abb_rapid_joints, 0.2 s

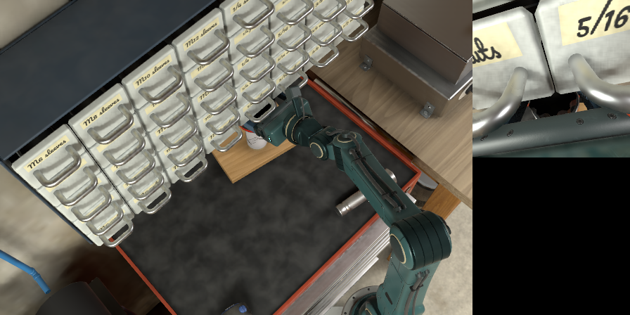R joints 23 4 122 -23 -10 166, 508 -102 226, 93 2 -38, 2 -100 0, 89. Camera 23 298 1277, 36 -24 -90, -67 -74 -7
MoveAbsJ [23.3,3.9,121.6,-22.8,-10.4,166.0], vmax, fine, tool0;
g_MoveTo 89.3;

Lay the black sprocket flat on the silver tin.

MoveAbsJ [23.1,4.3,122.0,-22.8,-11.4,165.7], vmax, fine, tool0;
g_MoveTo 79.3;
